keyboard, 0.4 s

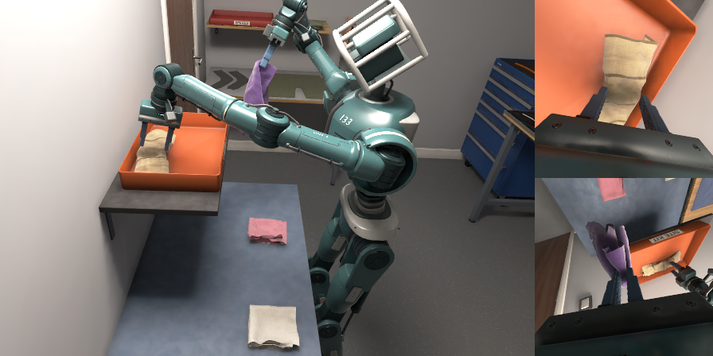R 11 403 1270, -42 88 -21, 5 -21 -98, 11. L -292 561 981, -27 96 -3, -94 -27 -19, 57. Base. Camera 1028, 3 56 83, 100 -6 0

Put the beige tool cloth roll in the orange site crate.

R> x5 L> d9 r31 e1
